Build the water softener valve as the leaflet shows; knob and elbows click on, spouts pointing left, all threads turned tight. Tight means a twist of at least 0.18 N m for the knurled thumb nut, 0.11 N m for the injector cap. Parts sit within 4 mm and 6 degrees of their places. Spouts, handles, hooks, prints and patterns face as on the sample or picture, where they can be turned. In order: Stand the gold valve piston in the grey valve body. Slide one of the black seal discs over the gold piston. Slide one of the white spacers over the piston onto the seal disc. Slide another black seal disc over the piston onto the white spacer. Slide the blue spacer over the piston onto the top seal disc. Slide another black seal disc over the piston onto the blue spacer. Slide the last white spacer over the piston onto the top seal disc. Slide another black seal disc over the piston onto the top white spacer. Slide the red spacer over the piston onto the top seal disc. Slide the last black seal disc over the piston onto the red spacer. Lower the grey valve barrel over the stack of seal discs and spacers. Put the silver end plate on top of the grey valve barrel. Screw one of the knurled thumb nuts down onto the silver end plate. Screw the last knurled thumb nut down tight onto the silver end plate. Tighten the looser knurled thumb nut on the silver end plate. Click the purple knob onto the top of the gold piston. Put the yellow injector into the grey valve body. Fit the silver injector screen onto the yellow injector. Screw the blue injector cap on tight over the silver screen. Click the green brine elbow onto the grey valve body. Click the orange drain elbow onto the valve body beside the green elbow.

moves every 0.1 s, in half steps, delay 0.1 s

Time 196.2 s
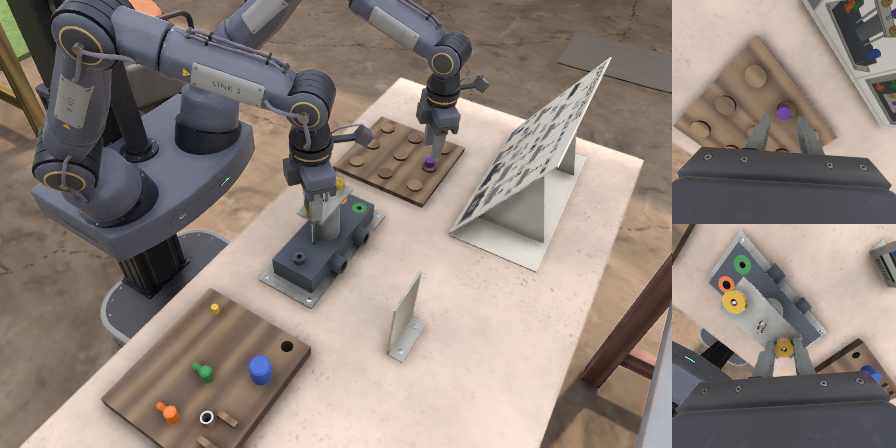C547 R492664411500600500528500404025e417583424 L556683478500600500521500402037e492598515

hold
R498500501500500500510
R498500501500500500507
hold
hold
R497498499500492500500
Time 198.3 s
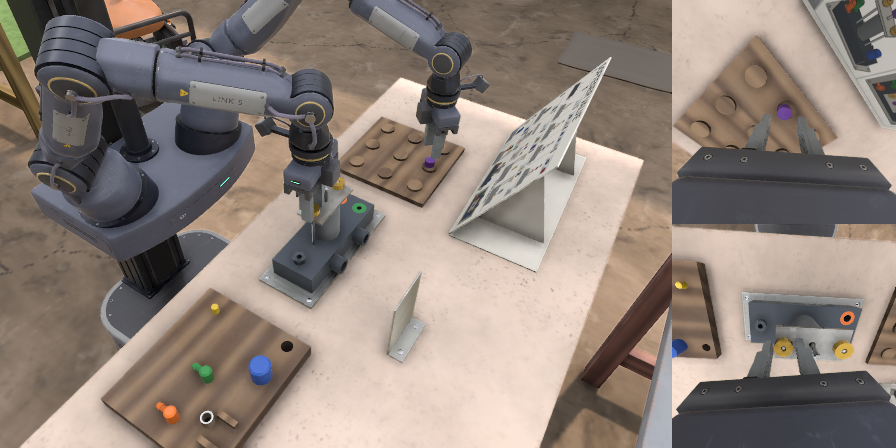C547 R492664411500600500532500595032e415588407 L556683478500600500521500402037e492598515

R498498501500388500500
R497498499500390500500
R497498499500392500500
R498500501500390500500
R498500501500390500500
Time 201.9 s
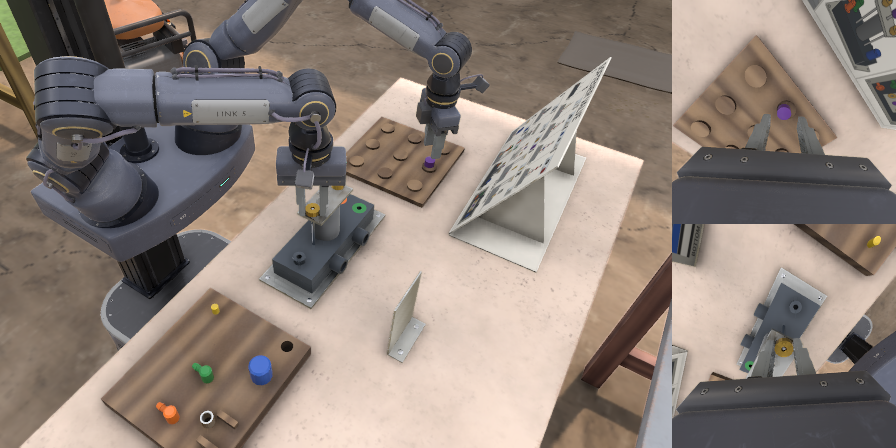C547 R492663411500600500400500509025e415594397 L556683478500600500521500402037e492598515

R499500503500610500500
R499500503499610498500
R499500503499610498500
R499500503499610498500
R499500503499610498500
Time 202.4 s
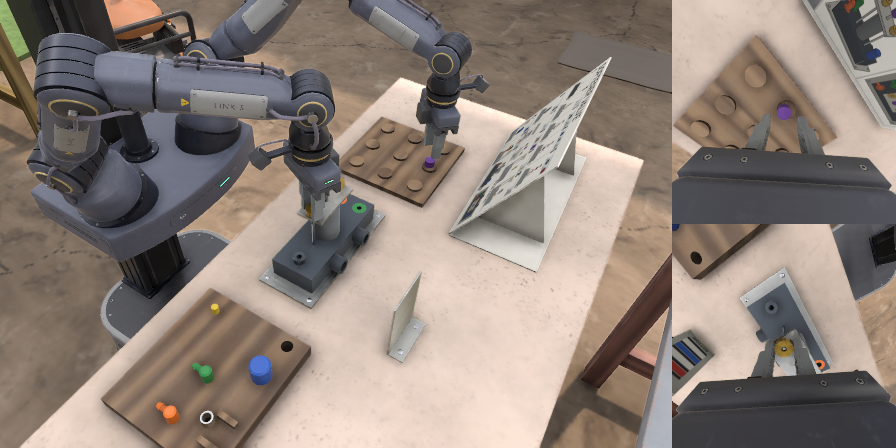C547 R491663411499600500466500594025e415590404 L556683478500600500521500402037e492598515

R499500503499610498500
R498500501499610498500e504494517
R498500501500608500500
R500500500500610500500
R500500500500610500500
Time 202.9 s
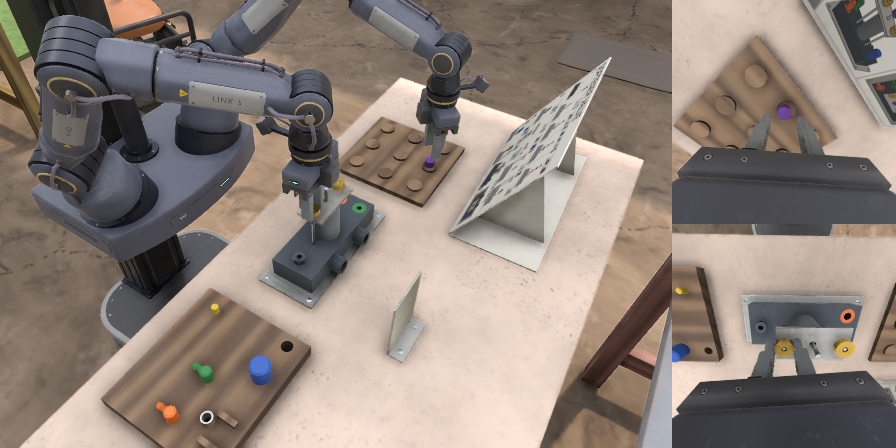C547 R491664411500600500563500578025e415587410 L556683478500600500521500402037e492598515

R500500500498608501500
R498500501498608501500
R498500501498610501500
R498500501500610500500
R498500501500608500500
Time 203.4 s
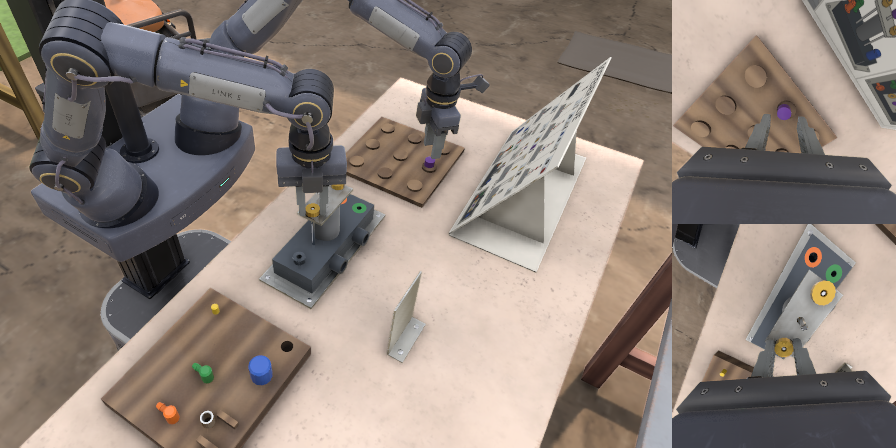C547 R492664411500600500600500497025e416585415 L556683478500600500521500402037e492598515

R498500501500610500500
R498500501498610501500
R498500501498612501500
R498500501500604500500
R498500501499562498500
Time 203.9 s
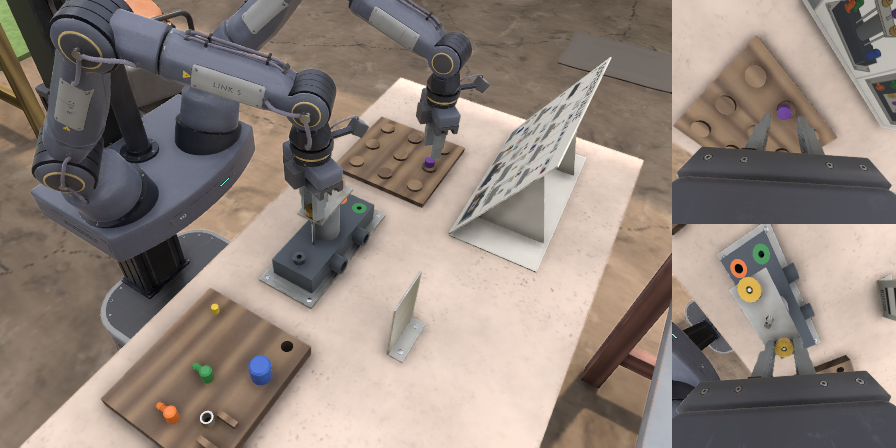C547 R492664411499600500541500409025e417584424 L556683478500600500521500402037e492598515

hold
hold
R497500502500500500500
hold
R497500502500498500510
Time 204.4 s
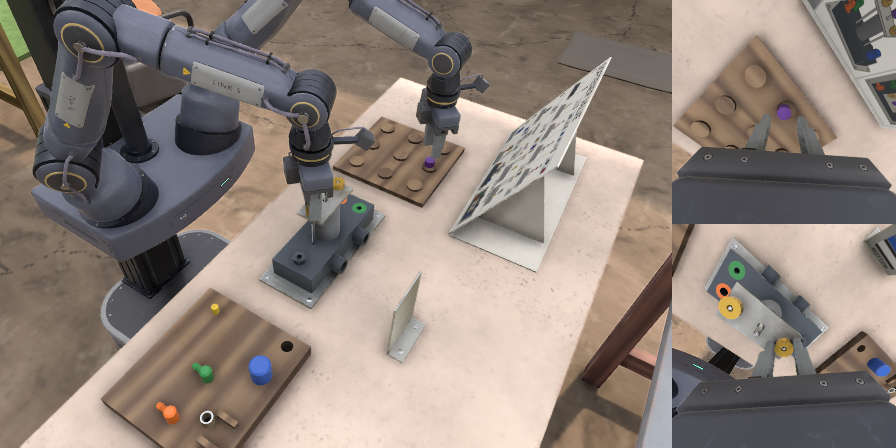C547 R492664411500600500523500403025e417584425 L556683478500600500521500402037e492598515

R497500502500498500507
hold
R497500499
hold
hold
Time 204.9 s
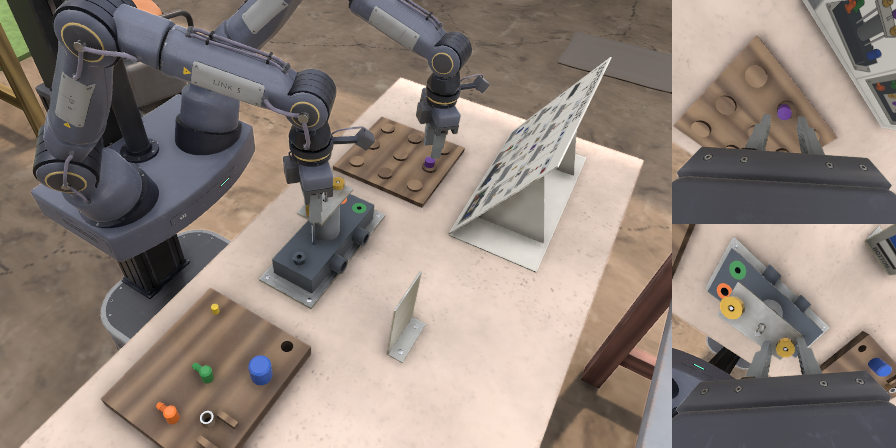C547 R492664412499600500523500403034e417584425 L556683478500600500521500402037e492598515

hold
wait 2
R497498499500454500500e500502481
R497498499500410500500
R497498499500392500500
R498498501500392500500
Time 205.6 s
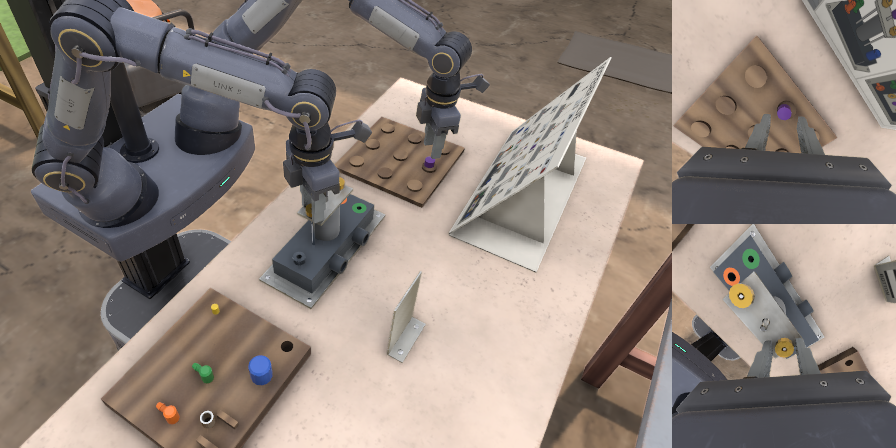C547 R492664411499600500561500421032e417584421 L556683478500600500521500402037e492598515

R497498499502390499500
R497498499502390499500
R497500499500392500500
R498500501500390500500
R498498501500390500500
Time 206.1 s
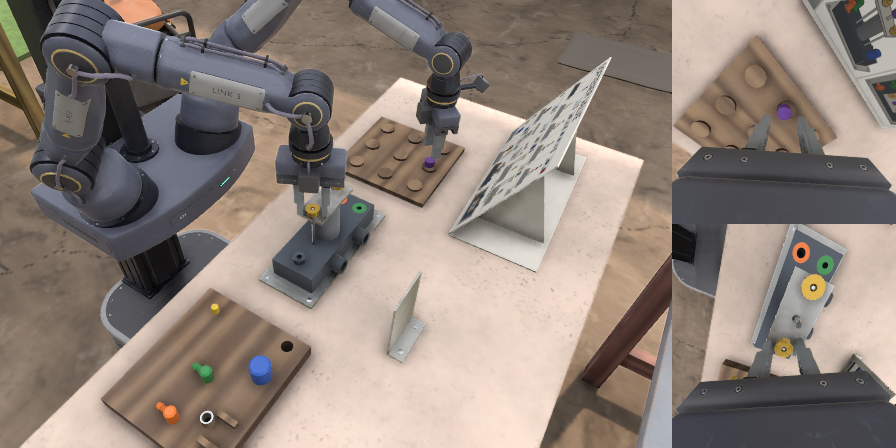C547 R492664411500600500599500512032e415586414 L556683478500600500521500402037e492598515

R497498499500390500500
R497498499500392500500
R497500499500390500500
R498500501500392500500e502516470
R497500499501390502500
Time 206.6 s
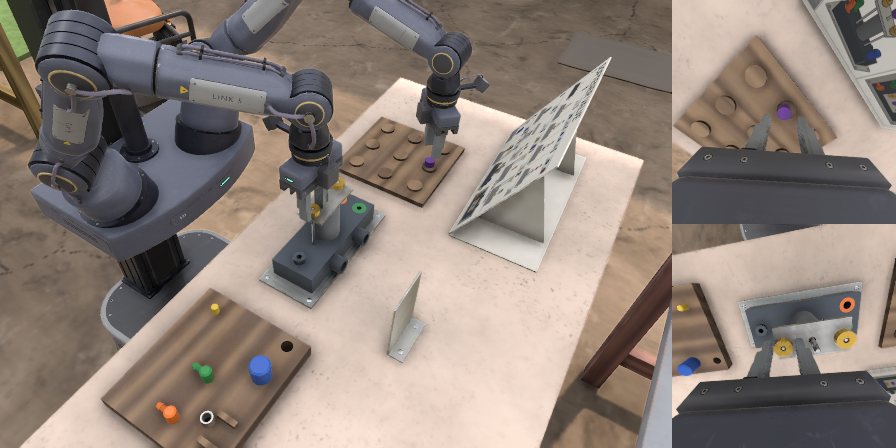C547 R492664411500600500551500586032e415587409 L556683478500600500521500402037e492598515

R497498499500390500500
R498498501500388500500
R498498501500388500500
R497500499500392500500
R497500499500392500500
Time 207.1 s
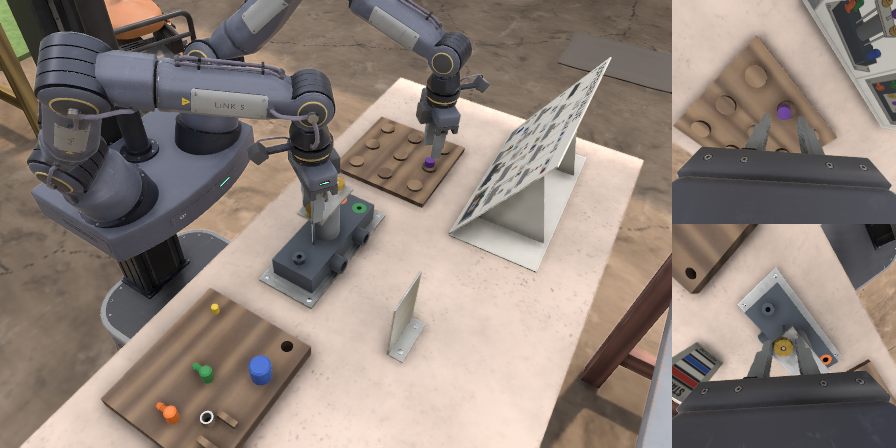C547 R492664411500600500452500588032e415591402 L556683478500600500521500402037e492598515

R497498499500390500500
R497498499500392500500
R498498501500388500500
R498500501500392500500
R497500499500390500500
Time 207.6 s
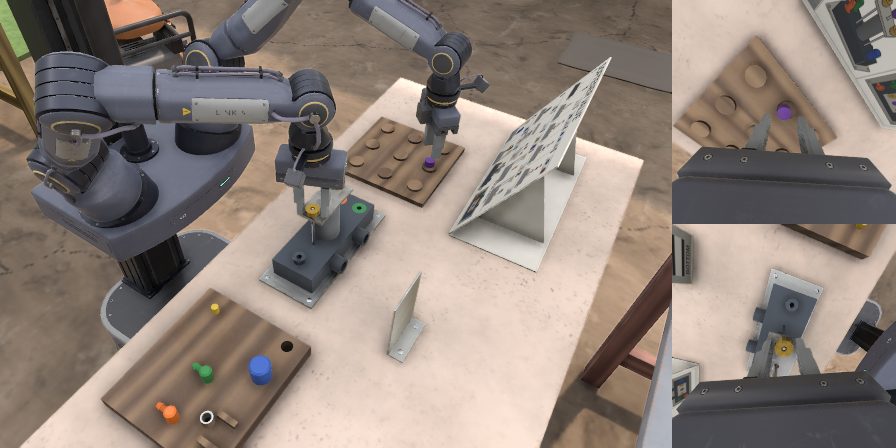C547 R492664411500600500400500506032e415594397 L556683478500600500521500402037e492598515

R498498501500390500500e507524474
R498498501500388500500
R497500499500390500500
R497500499500390500500
R498498501500392500500
